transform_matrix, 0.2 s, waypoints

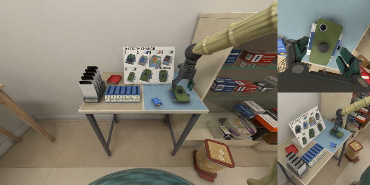R 627 -366 80, 0 0 -100, -12 -99 0, 94. Base. Camera 136 -12 467, 77 -10 -63, -12 -99 0
matrix: 0.993 -0.118 -0.002 0.627 -0.118 -0.993 0.002 -0.366 -0.002 -0.002 -1.000 0.080; gripper: 0.094
base: 0.000 0.000 0.000

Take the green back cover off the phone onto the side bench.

matrix: 0.993 -0.118 0.001 0.626 -0.118 -0.993 0.003 -0.366 0.001 -0.003 -1.000 0.058
